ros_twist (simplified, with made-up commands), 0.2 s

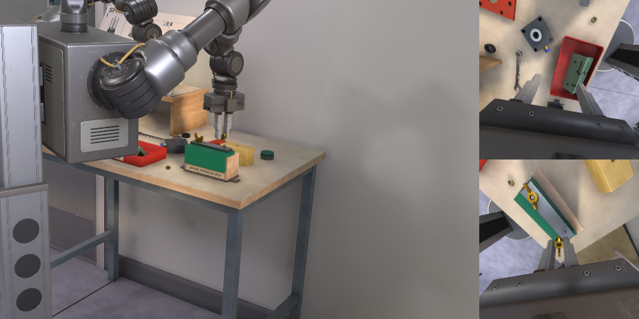R 481 -25 137, 0 0 -100, 100 -6 0, 16. L 398 283 175, 0 0 -100, -92 -39 0, 70. Base. Camera -547 -1455 649, 58 75 -32, 80 -59 7

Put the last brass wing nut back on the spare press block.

right_twist: {linear: {x: 0.046, y: 0.016, z: -0.023}, angular: {x: 0.02, y: -0.02, z: 0.97}}
right_gripper: {position: 0.001}
left_twist: {linear: {x: 0.000, y: 0.000, z: 0.000}, angular: {x: 0.00, y: 0.00, z: 0.00}}
left_gripper: {position: 0.070}
cmd_vel: {linear: {x: 0.000, y: 0.000}, angular: {z: 0.00}}
